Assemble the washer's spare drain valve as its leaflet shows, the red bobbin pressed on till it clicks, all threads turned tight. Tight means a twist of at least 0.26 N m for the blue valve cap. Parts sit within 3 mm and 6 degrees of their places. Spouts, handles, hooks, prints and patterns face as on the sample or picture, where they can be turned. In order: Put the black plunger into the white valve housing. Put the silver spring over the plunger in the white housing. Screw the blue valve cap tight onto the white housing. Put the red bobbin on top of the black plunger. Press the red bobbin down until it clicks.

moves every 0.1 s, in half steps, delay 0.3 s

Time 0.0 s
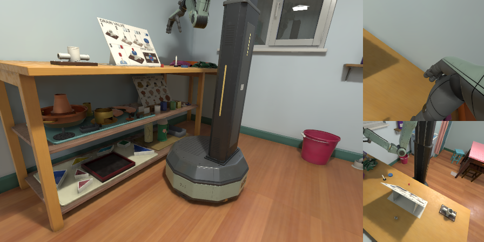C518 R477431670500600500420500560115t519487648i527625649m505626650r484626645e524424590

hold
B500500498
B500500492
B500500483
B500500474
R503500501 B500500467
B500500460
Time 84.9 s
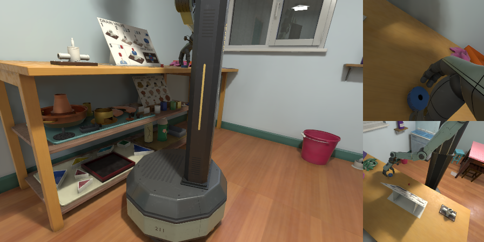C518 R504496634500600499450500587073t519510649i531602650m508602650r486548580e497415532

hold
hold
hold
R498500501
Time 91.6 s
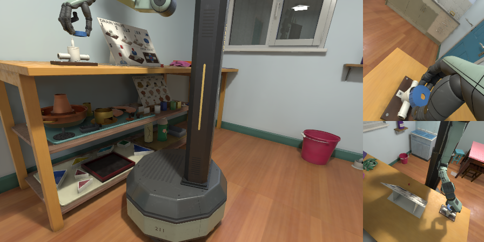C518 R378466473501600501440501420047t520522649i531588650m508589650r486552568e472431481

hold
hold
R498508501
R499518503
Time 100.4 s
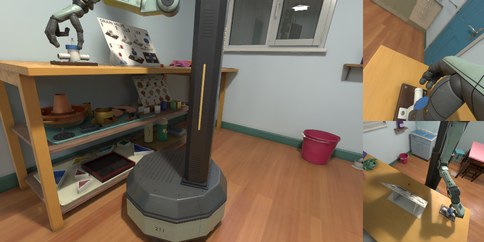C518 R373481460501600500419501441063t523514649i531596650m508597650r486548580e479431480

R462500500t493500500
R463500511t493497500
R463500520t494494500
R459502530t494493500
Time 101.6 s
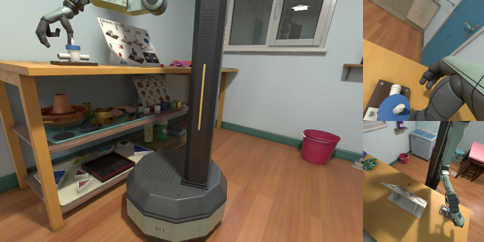C518 R359482470500600500419500441062t517515648i531596650m508597650r486548580e466430481

R533502485t501501501
R514500493
R504500498
hold
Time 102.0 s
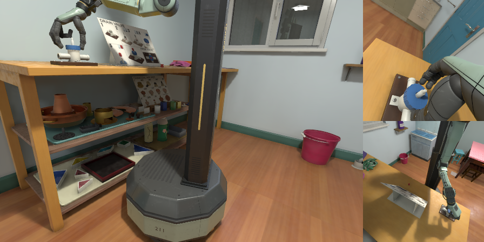C518 R371482470500600500419500441062t519515648i531596650m508597650r486548580e479431480

hold
Rt500501499i500498500m500498499
R500500500500502500500t500505499i500495500m500495499
R500500500500506500500t500505500m500495500
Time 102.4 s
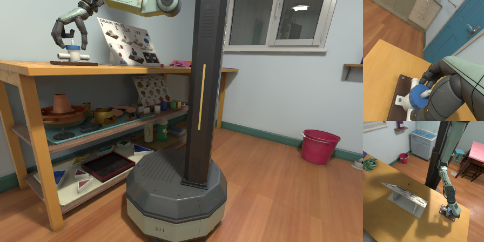C518 R374482468500600500419500441061t519516649i531596650m508597650r486548580e480431480

R500500500500508500500t500504500i500495500m500496500
R500500500500518500500t500504500i500495500m500496500
R500500500500528500500t500499500i500495500m500495500
R502500499500540500500t501500500i499500500m500500501
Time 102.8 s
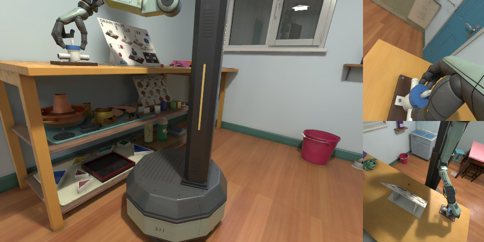C518 R374482468500600500418500443053t520520648i531592650m508593649r486548580e481431480

R502500499500550500500t501510499i499496499m500497499r500500498
R501500502500552500500t502520496i499491498m500492497r500500496
R501500502501552502500t502525495i499488498m500488496
R500500500501552502500i498488498r500500496
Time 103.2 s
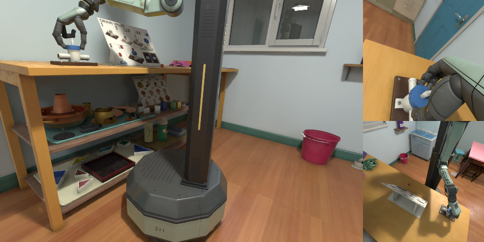C518 R374482468500600500408500461051t519520649i531589650m508590650r486548580e485431479

R500500500500552500500t502525495i498486498m499487497r500500497
R501500502500552500500r500500497
R501500502500540500500t505525495r500501497
hold
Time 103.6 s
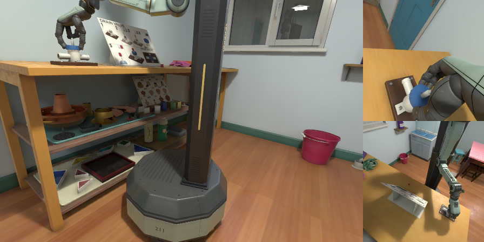C518 R374482468500600500400500500047t518523648i531589650m508590649r486548575e489431481

Rr500501497
hold
R501500502502502499500r500501497
R501500502502516499500
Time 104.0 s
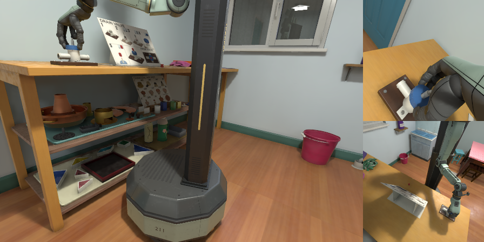C518 R374482468500600500404500526047t517523648i532588650m508590650r486549572e489431481

R501500502499538498500
R502500504499554498500t508525494r500502499
R503500505499562498500
R503500507502550499500t514525495m499485496
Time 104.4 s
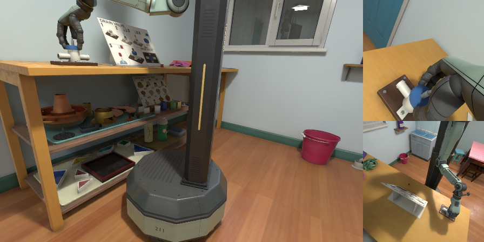C518 R374482468499600500405499530046t516523648i532588650m508590650r486550568e488431482

R504500509501528497500t520525495
hold
R508500512501508497500t520526495i496492498
hold
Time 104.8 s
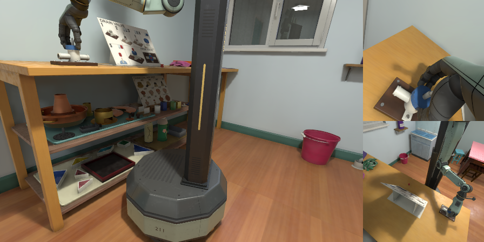C518 R373482467499600500421499562045t508524647i533584650m509591650r486552567e482431480

Rt519526494m497483495
Rt510513499i498496499m498492498
R508502512501510497500t498500500i501500500m501500500
Rt498500500i500501500m501500500
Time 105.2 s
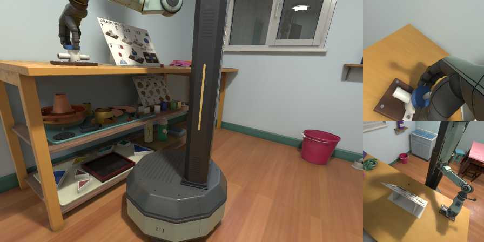C518 R373482467499600500423499563045t512523648i533584650m510591650r486552567e481431480

R507502510501510497500t499500500i499501500m500501500
R505502506499508498500t499500500i499500500
R504502503i499500500m500502500
R503502501500504500500t499496499i499504500m500505500r500500501
Rt502493500i499511500m499507500r500498505
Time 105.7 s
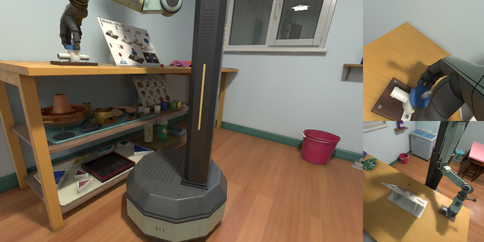C518 R373482468500600500425500566049t513521648i535587650m510592650r486552567e480431480

Rt505493500i497513499r500499506
Rt505497501i497507500m499501500r500499506
Ri498501500r500499506
Rt502501500i499498500m499498499r500498505
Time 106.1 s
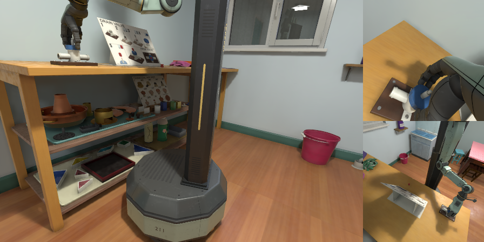C518 R373482468499600500427500569058t513517648i534592650m510597650r486551569e480431480

R500496500t502503500m499498500r500498505
R501482502500494500500t501506500i500496500m500495500
R500460500500490500500t501509500i500493500m500492500
R500432500499488498500t500510500i500490500m500495500
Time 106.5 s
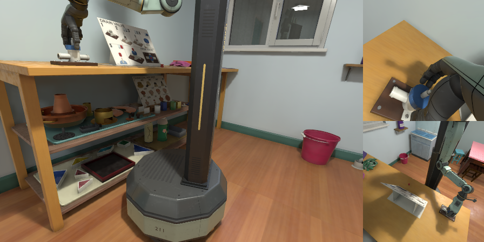C518 R374482468500600500427500569066t518514649i531599650m509599650r486550576e480431480

R503412505499488498500t500503500i500495500m500495500
R518420529498488496500t500503500i500495500m500495500
R534442555497490493500t500501500i500499500m500498500
R546470575493490490500t501510498i499495499m500495498r500500497
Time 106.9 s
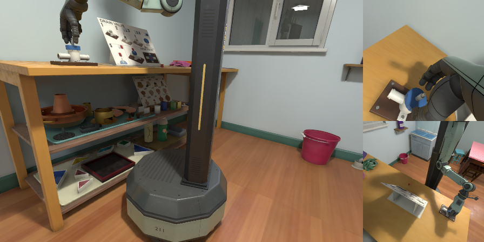C518 R374473468500600500423500564049t520523649i531591650m508591650r486548580e480431480

R551492584493490490500t500501500i500499500m500499500r500500499
R550502583492490488500t500505499i500497499m500496499
R549504576494490487500t499497501i500501501m500501501r500500502
R547504573494492487500r500500501
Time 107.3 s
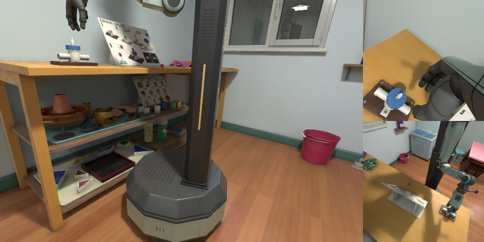C518 R379460476503600497419504558043t520525649i531587650m508588650r486548580e485431481

R547506573494492487500
R548504575497492488500
R550506574497492488500t500499500
R552506573497492488500
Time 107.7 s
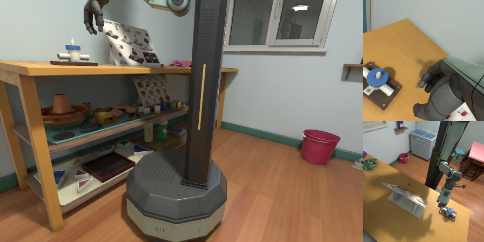C518 R392461496514599491415516550039t519528649i530586650m508586650r486548580e492431478

R555506576498490490500
R555506576498490492500
R557508575499492494500
R562508575501492497500
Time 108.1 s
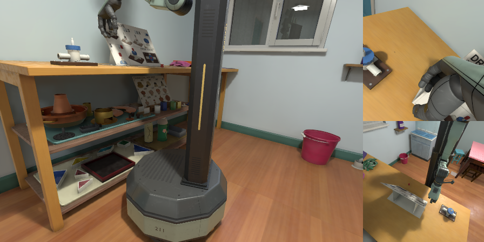C518 R402462510521597488414524544040t519527649i530586650m508586650r486548580e491431474

R563508572502492499500
R563510568503492501500
R562510566504492505500
R563510563505492506500
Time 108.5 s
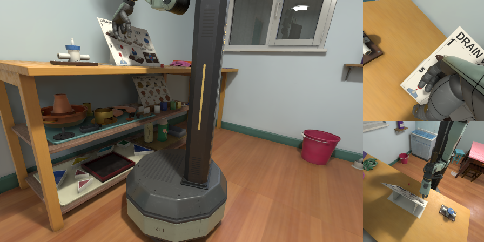C518 R415463526526596488412529538041t519526649i530586650m508586650r486548580e488431472

R564512561506492508500
R565514558504492509500
R566512555505492511500
R566514555505494511500
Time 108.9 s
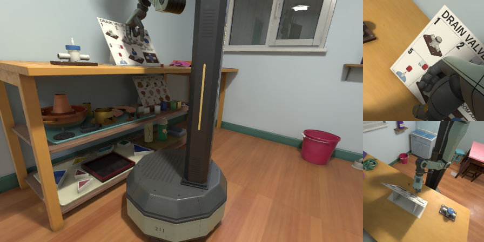C518 R431466543523597491408524532041t519526649i530586650m508586650r486548580e484431471

R569514558505494511500
R573518561505492511500
R573532561503492512500
R566550555503492512500
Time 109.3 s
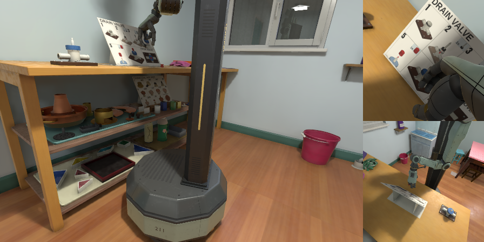C518 R445469555514599495405515527041t519526649i530586650m508586650r486548580e481431473

R546572538502494510500
R525588519503494505500
R510584507504494503500
R502568499503494501500
